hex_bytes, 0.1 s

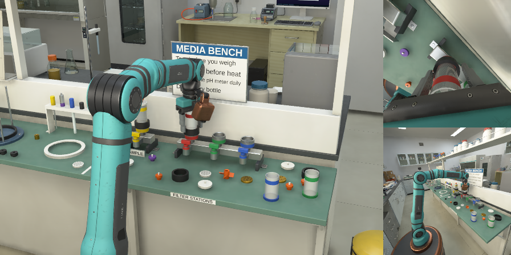R -8 674 1630, 0 100 0, 82 0 58, 69. Camera 796, 0 38 92, 100 1 0

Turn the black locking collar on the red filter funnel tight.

8088018088037FE577603
